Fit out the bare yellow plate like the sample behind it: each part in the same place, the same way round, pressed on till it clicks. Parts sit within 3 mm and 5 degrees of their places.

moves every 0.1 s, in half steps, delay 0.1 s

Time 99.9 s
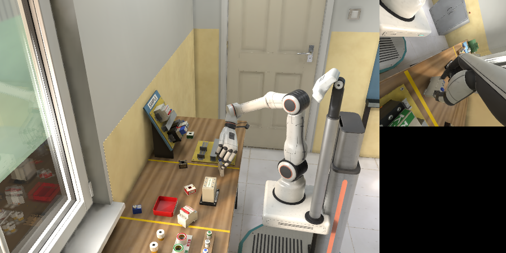C529 R537782657458591495513500401029t521532677i521602679m509562605r486557594l470555585e618676625

Rt502514497i502483497m500500496r500501497l500501497
Rt502523494i503475494m500499495r500500496l501500496
Rt502524494i503474493m500500495r500500496l501501496
Rm500500495r500500496l501501496
Rm500500496r500500496
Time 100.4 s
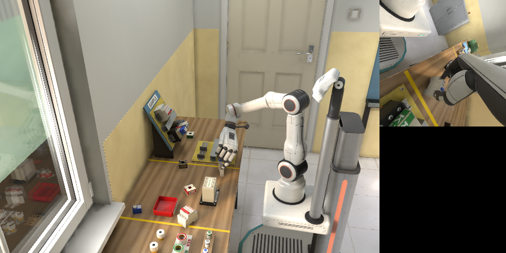C529 R537782657458591494513500401027t520534676i521602678m509562600r486557590l470556581e618676625

R500498500m500500496r500501496l500501497
Rt503523494i504474493m500500496r500501496l500501497
hold
Rm500500496r500501496l500501497
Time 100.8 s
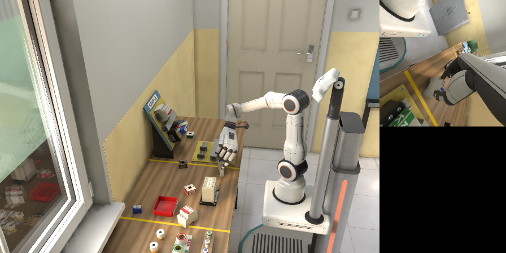C529 R537782657458591494513500401027t520534676i521602678m509562595r486558585l470558577e618676625

R502498500
Rm500501497r499501497l500501497
hold
Rt502518496i502480495r500501499
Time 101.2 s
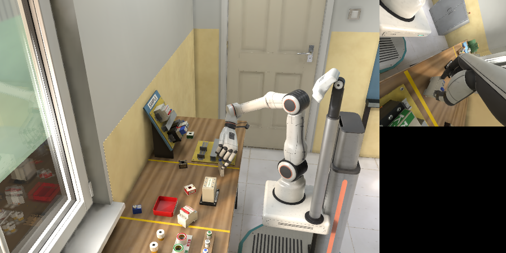C529 R537782657458591494513500401027t521534676i522602679m509563590r486559581l469559573e618676625

Rt501506499i501493499r500500501l500500501
R500500500t500499500i500501500m500499501
Rt500498500i500501500
Rt500498500i500502500
R500498500t500498500i500503500
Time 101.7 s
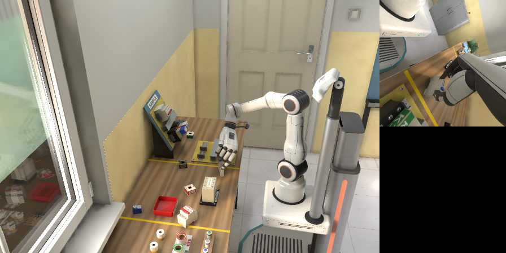C529 R537782657458591494513500401029t521532676i521603679m509562591r486558581l469559574e618676625

R500496500t500497500i500504500
Ri500502500m500500506r500498504l501497504
Ri500500499m500500509r501497505l500499505
Rt501499500m500500509r500499508l501498507
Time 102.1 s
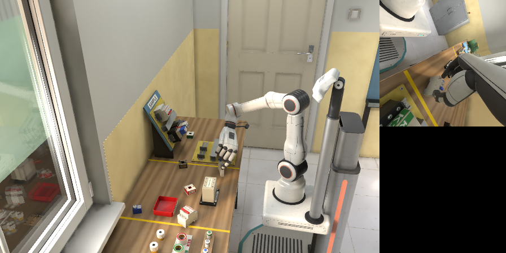C529 R537781657458591494513500401034t521529676i521606679m509562594r486557584l469557576e618676625

Rm500500508l501499506
Rt501502500i500498500m500500506r499501507l501498506
Rt500504500i500496500
hold
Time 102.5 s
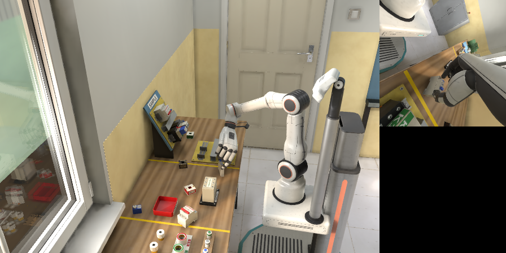C529 R537781657458591494513500401032t521530676i521605678m509561605r486557592l470556584e618676625

Rt500504500i500496500
Rt500503500i500496500
Rt500503500
Rt500503500i500496500
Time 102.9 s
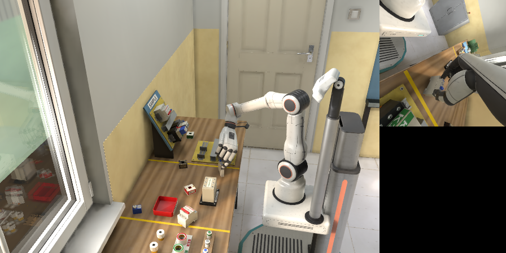C529 R537781657458591494513500401026t521534676i522600678m509562605r486557594l470555585e618676625

Rt500504500i500496500
Rt500502500i500498500
Rt501511498i501489498m500500497r500501497l501501497
Rt501519495i502481495m500499495r500500496l501501496
Rt502522494i503478494r500500496
Rt502524494i503477494m500500495r500500496l501501496
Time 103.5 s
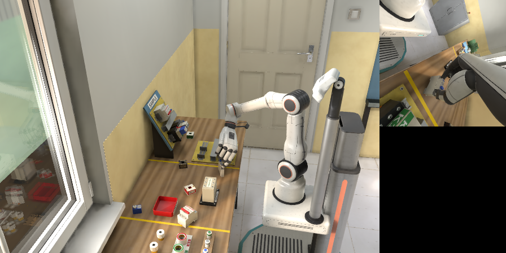C529 R537781657458591494513500401021t522537676i522597678m509561601r486557591l470556582e618676625

Rm500500495r500500496
Rr500501496l501501497
Rm500500496r500501496l500501497
Rm500500496r500501496l500501497
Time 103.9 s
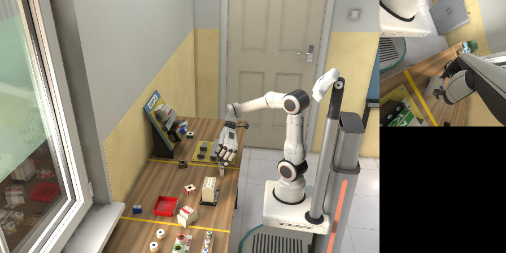C529 R537781657458591494513500401021t522537676i522597678m509561596r486557586l470557578e618676625

hold
Rm500501497r500501496l500501497
R502498500
R502492500m500502498r499502498l500501497
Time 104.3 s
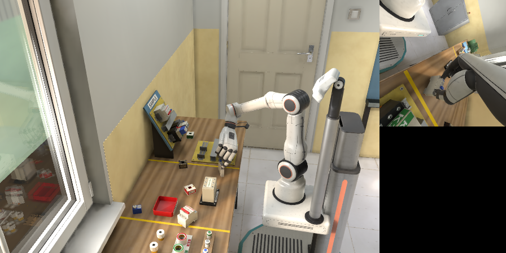C529 R537781657458591494513500401021t522537676i522597678m509562591r486558581l469559574e618676625

R502480500502498500500
R508462498513482501500t501523494m500502498r499502499
R514446497524464505500
R516446498532452505500
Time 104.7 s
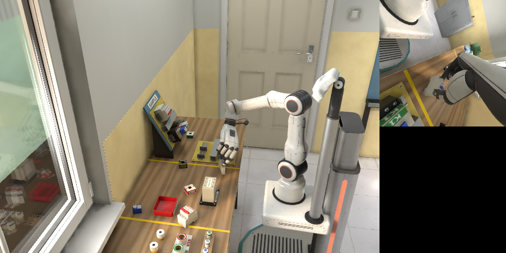C529 R538776657457590496523507403022t522537676i522597678m509564589r485560580l469560572e620676623

R515452503537444502500
R510458508539440499500
R507460511538440496500
R505462511538440494500
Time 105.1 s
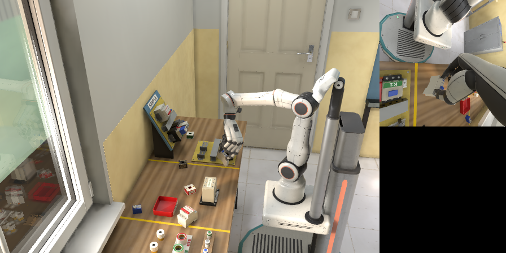C529 R541766658455589503560532427022t521537676i522597678m509564589r485560580l469560572e627676617

R503464514538440494500
R500466516537438492500
R498468519537438490500
R495468522534438488500
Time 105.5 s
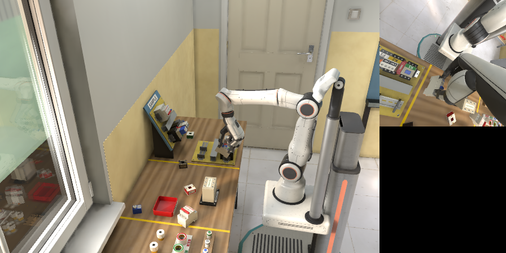C529 R542758662457590507586543473022t521537676i522597678m509564589r485560580l469560572e631676616

R495468522532438489500
R491472523532438489500
R489474525532438487500
R488476527532438487500
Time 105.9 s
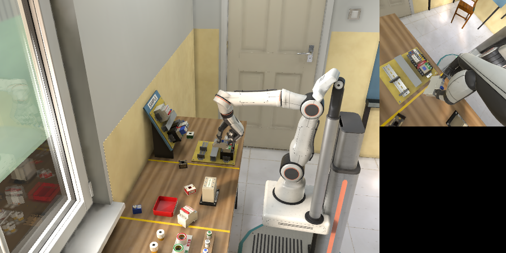C529 R540752667461591509590536526022t521537676i522597678m509564589r485560580l469560572e635677616

R488476527532436487500
R484478528529436485500
R482480529529436485500
R480484531529436483500
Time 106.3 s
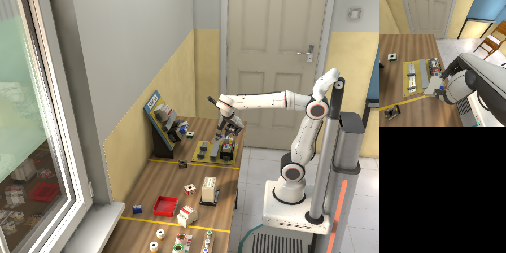C529 R537747673466593511568517571022t521537676i522597678m509564589r485560580l469560572e640678616

R480486529529436483500
R478488530527436484500
R476490532525436484500
R475494534525436484500
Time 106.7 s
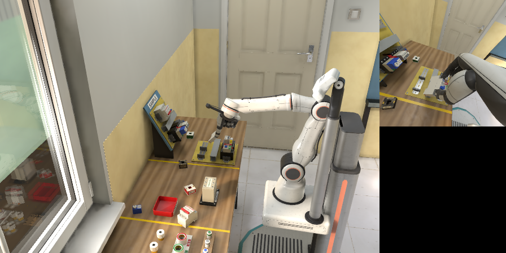C529 R533745680473595514526493596022t521537676i522597678m509564589r485560580l469560572e646679615

R473498535525438482500
R473502535524436480500
R473506535524438478500
R471510535523438476500
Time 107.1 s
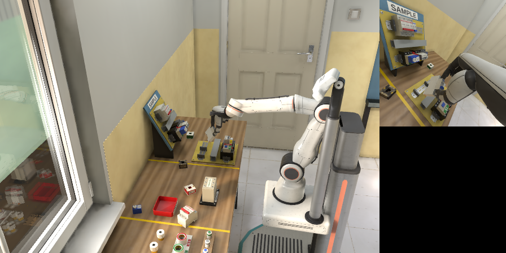C529 R527745688481596519476477594022t521537676i522597678m509564589r485560580l469560572e649680611

R469516534521440477500
R470520531519444475500t503523494r500501499
R472524531519448473500
R472528531517452474500
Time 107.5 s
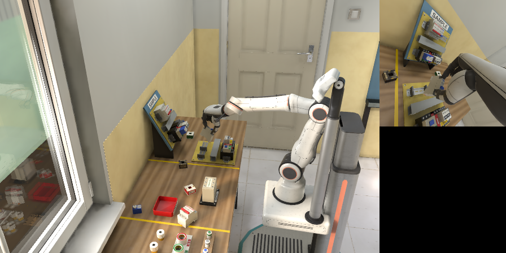C529 R521749695492596526433475570022t521537676i522597678m509564589r486561579l469560572e643679610

R474532528515454474500
R473538527514456472500
R471548527512458471500
R471562527510462471500
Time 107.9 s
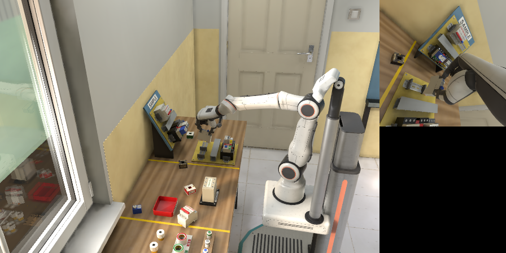C529 R515757701503593536409487539022t522537676i522597678m509564589r486561579l469560572e633677614

R473566525507468476500
R483550514503480487500
R493528506
R500512500
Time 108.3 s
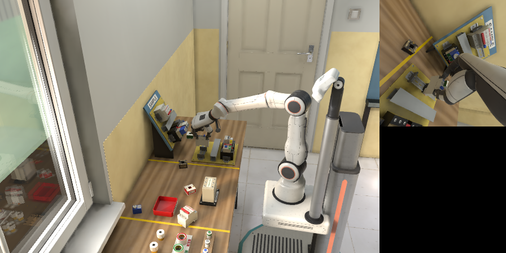C529 R511769706509591541402501521022t522537676i522597678m509564589r486561579l469560572e620676622

R500504500500500502500
hold
hold
hold
R502500502
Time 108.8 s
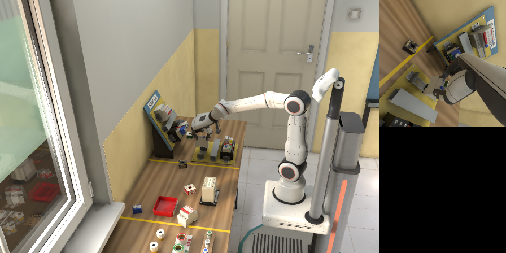C529 R511770706509591541402500520022t522537676i522597678m509564589r486561579l469560572e620676623

R505504503502500500500
R505512503
R504518501502498502500
R504522501
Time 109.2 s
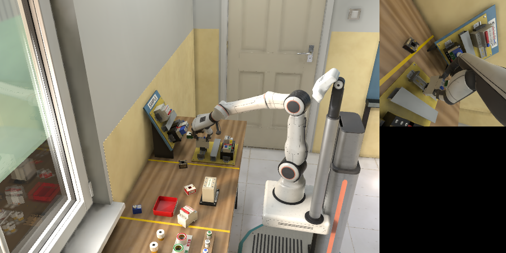C529 R511772707509590542402500520022t522537676i522597678m509564589r486561579l469560572e619676623

R502522502
R502520502
R502518502
R502516502
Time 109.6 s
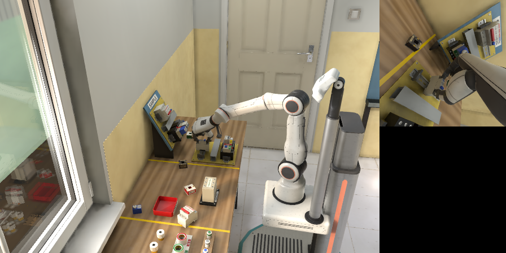C529 R512777707508590542402499520022t522537676i522597678m509564589r486561579l469560572e618676624

R500516500
R500516500502500500500
R500518502
R503524503
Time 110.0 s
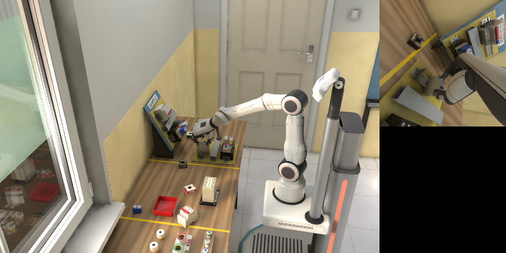C529 R512780707508590543402499520022t521537676i522597678m509564589r486561579l469560572e617676624

R503532505498502500500
R503532505
hold
R503518503500498498500
